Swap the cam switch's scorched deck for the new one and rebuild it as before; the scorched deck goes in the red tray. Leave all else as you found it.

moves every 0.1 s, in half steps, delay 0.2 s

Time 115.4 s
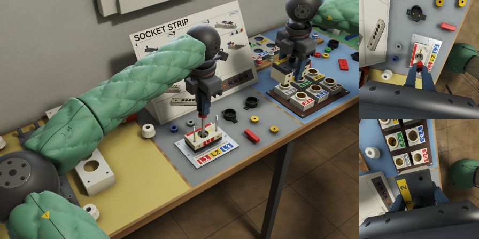C542 R576652464500600500556500417056e693615419 L509657429500600500557500418014e435607326

L501508498
L499504497
hold
L500498496
hold
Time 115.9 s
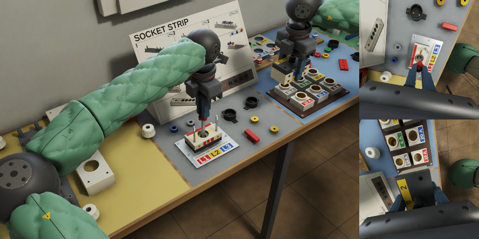C542 R576652464500600500556500417056e693615419 L510659429500600500557500418014e434608326

L499498497
hold
L499500497
L499508497
L499520497e507512514
L499532497
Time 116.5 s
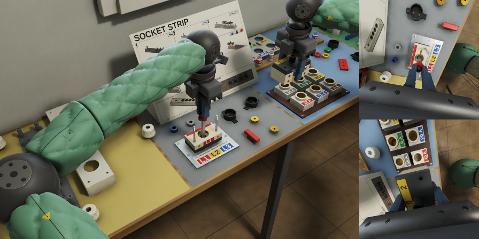C542 R576652464500600500556500417056e693615419 L510660429500600500557500418014e434609326

L499538497
L499542497
L499540497
L499540497
L499536497e505522515
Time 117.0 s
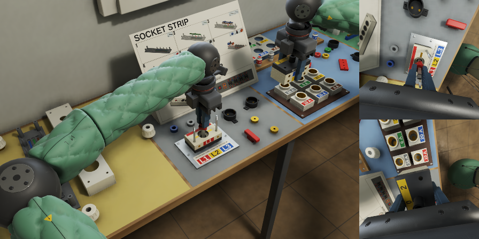C542 R576652464500600500556500417056e693615419 L510670429500600500557500418014e433612327

L499526497
L499514497
L499506497
hold
hold
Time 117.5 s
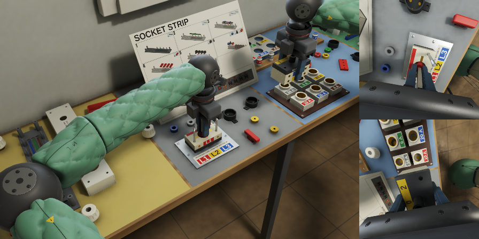C542 R576652464500600500556500417056e693615419 L510678429500600500557500418014e433616328

L499496497500500500518
hold
hold
hold
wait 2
L502494496
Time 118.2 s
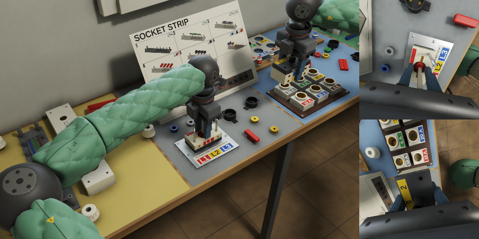C542 R576652464500600500556500417056e693615419 L509678429500600500557500418032e433616328

L502484496
L499468497
L499444497
L499426497e515474506
L502414496e517466505
R497494497 L498416495500500500540e516470504
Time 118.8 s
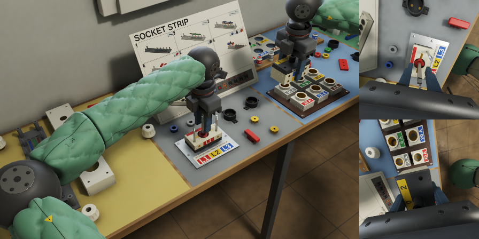C542 R576652464500600500556500417056e693615419 L509670429500600500557500418032e433614327

R487494490 L486432486500500500540
R469496481 L471454475500500500540
R442496468 L449474456500500500535
R419494454e433486522 L430484439e455506445
R400494444e417482525 L413488426e445508428
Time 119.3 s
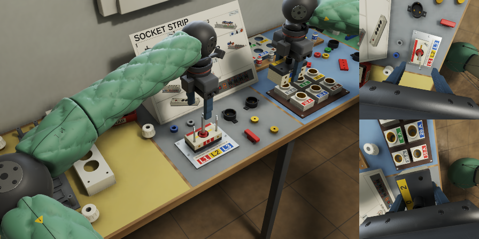C542 R572652462500600500555500417056e691615420 L506653426500600500557500418073e433605323

R392494437e406482524 L407486419e444512419
R388496435e398486523 L406486417e446518415
R387496437e392486521 L407488419e448520414
R387496437e389486518 L407488419e454520412
R387496437e386488514 L407488419e457522409
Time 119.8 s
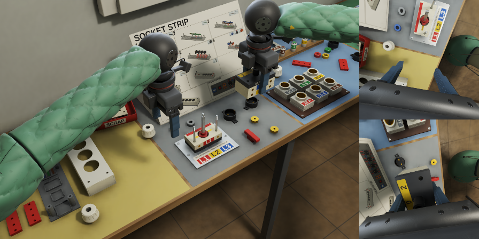C542 R545651447500600500555500417056e671609425 L482650406500600500557500418080e418606301

R389494438e386490510 L411488421e464524414
R395496440e388492504 L417488428e468522420
R416500453e409500502 L435496441e477522439
R444508469e434508503 L458506459e485520462
R472516484499498502500e459514505 L479514478
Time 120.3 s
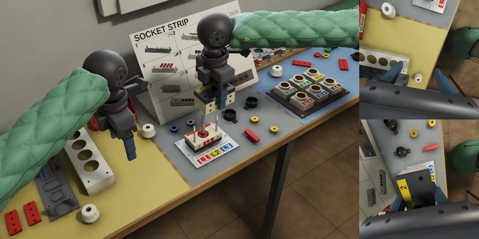C542 R515652432501600500556500417056e644604427 L458648386500600501557500418080e406611275

R491520494 L493518491
R503512499 L501512498
hold
hold
hold
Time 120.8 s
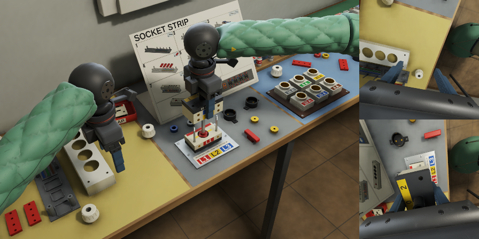C542 R509656429500600500556500417056e636606428 L454652382500600500557500418080e404614267

hold
hold
hold
R506496502 L507496503
hold
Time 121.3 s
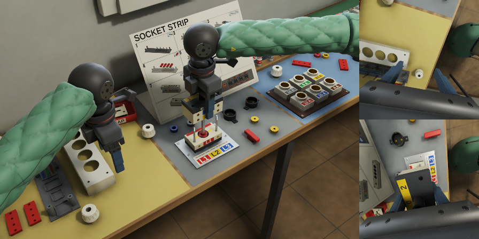C542 R509656429500600500556500417056e636605428 L453652382500600500557500418080e404614267

R506496500 L506496500
hold
hold
hold
R503498499
R501500498500502500500
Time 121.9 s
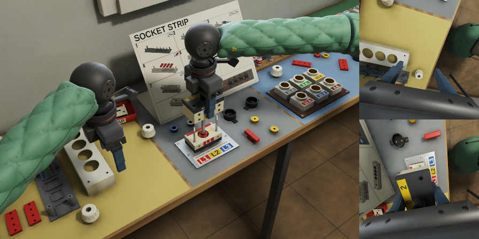C542 R510656429500600500556500417056e636606428 L454652383500600500557500418080e404614268

R501504498
R503506499
R504506500
R503506499
R503508499
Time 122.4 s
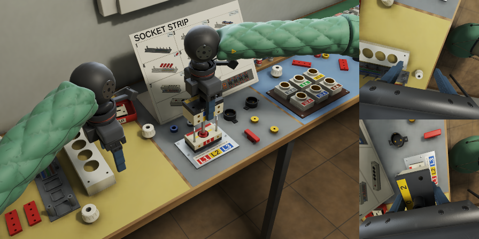C542 R509658429500600500555500417056e636606428 L454652383500600500557500418080e404614268

R503508499
R503508499
R503508499
R503508499
R503506499
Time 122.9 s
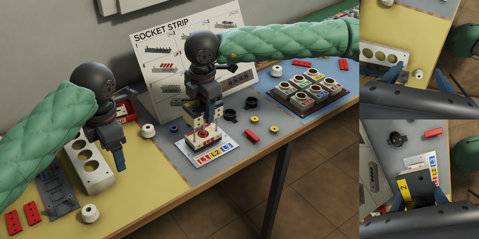C542 R509661429500600500555500417056e636608429 L454652383500600500557500418080e404614268

R503508499
R503508499
R503508499
R503506499
R503506499
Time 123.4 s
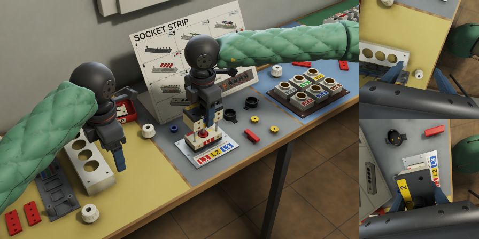C542 R509664429500600500556500417056e636609429 L454652383500600500557500418080e404614268

R503506499
R503506499
R503506499
R503508499
R503508499
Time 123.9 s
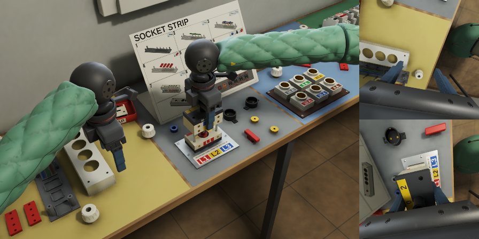C542 R509668429500600500556500417056e636611430 L454652383500600500557500418080e404614268

R503508499
R503506499
R503506499
R503508499
R503508499e493508501
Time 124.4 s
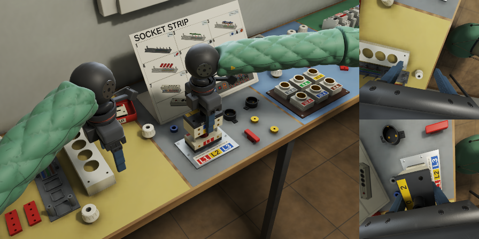C542 R509670429500600500556500417056e636612430 L454652383500600500557500418080e404614268

R503508499
R503506499
R503508499
R503506499
R503506499
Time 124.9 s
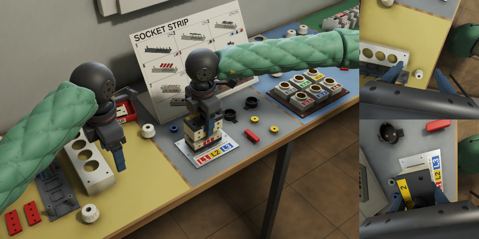C542 R509674429500600500556500417056e636613430 L454652383500600500557500418080e404614268

R503508499
R503508499
R503508499
R503506499
hold
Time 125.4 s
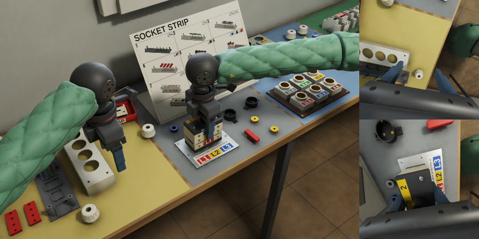C542 R509677429500600500556500417056e636615431 L454652383500600500557500418080e404614268

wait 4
R501498498
hold
hold
hold
R503498499499500502516
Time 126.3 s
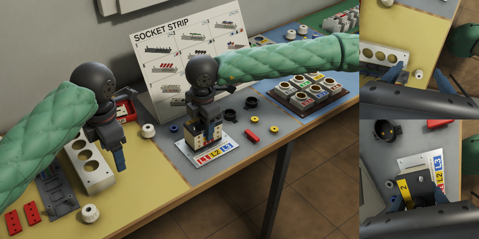C542 R509678429500600500556500417056e636615431 L454652383500600500557500418080e404614268

hold
hold
R503498499500500500500
hold
hold
R503492499
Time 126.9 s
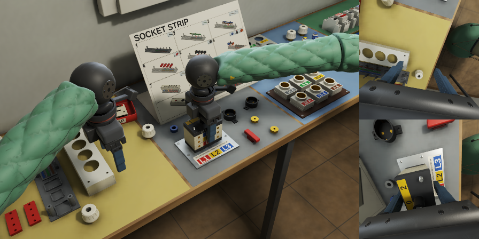C542 R509678429500600500556500417072e636616431 L454652383500600500557500418080e404614268

R503478499
R503458499
R503432497
R503416497e493468491
R503412499e489464489
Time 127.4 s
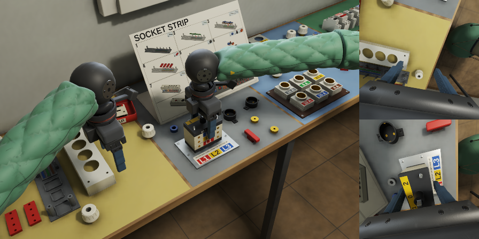C542 R509670429500600500555500417072e636612430 L454652383500600500557500418080e404614268

R509422504500502500468
R523448512500508500500
R545474522500516500500
R570496535500524500500
R590512545500532500500e573516501
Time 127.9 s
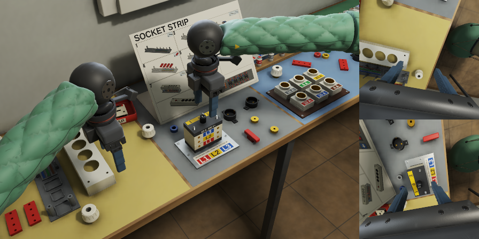C542 R512654430500600500552500415051e638605428 L454652383500600500557500418080e404614268

R606524554500540500500e589520499
R610534553500540500500e587528499
R605544551500538500500e585536498
R592552546500534500500e572538497
R577552540500530500500e557536497
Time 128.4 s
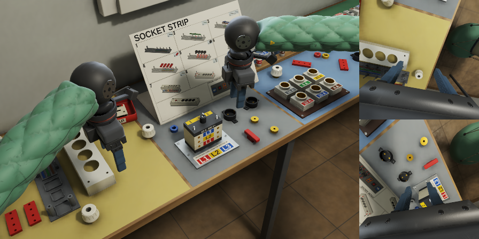C542 R537660443500600500523500403040e661608427 L454652383500600500557500418080e404614268

R552546525500520500500e535530499
R527536513
R511524505
R503510499
hold
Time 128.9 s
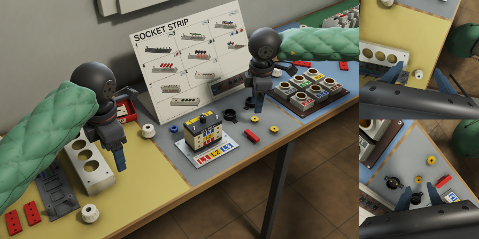C542 R552673451500600500504500400040e676615425 L454652383500600500557500418080e404614268

R501496498500502500500
hold
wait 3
R499496497
hold
hold
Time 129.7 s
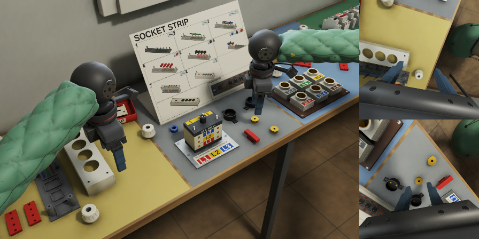C542 R552674451500600500503500400040e676616425 L454652383500600500557500418080e404614268

hold
R501510498
R501526498
R501546498
R500554500
R501548498
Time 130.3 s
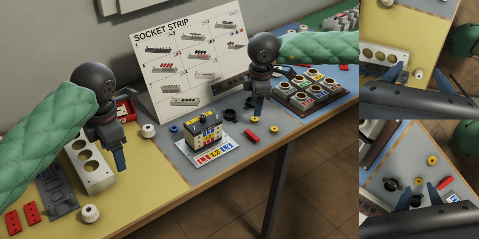C542 R551676451500600500503500400040e676617426 L454652383500600500557500418080e404614268

R501534498e486514507
R502516496
hold
hold
R500496500500500500460
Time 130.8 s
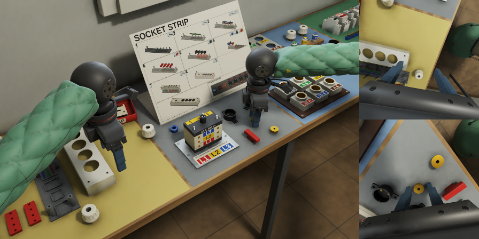C542 R551687451500600500503500400040e676621427 L454652383500600500557500418080e404614268

hold
hold
hold
hold
hold
